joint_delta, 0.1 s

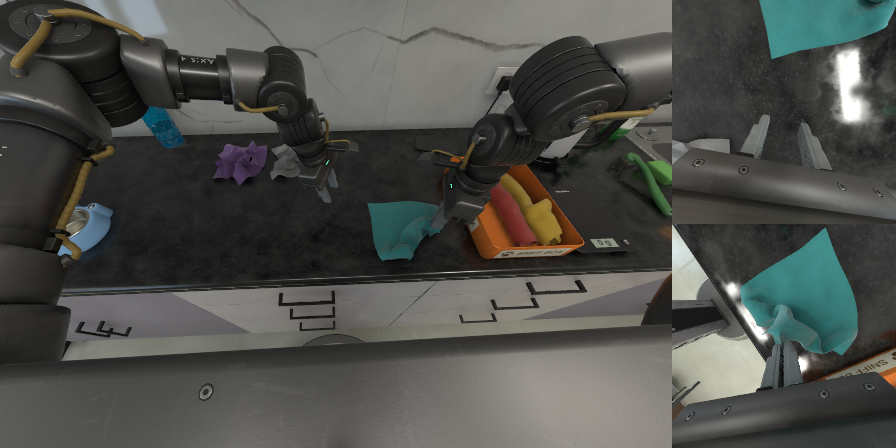R joints 117 43 -111 137 -68 12 110, 392 -244 109, 0 11 -99, 96 -29 -3, 3. L joints 103 8 -106 94 -60 10 65, 528 -10 74, 5 -25 -97, -91 39 -14, 40. Torso joints 687. Base. Head -3 56. Camera 122 -4 521, 56 -3 -83, -5 -100 0

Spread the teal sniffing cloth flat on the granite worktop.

R457441491500501445591503 L501464504469481510536500 B500500500
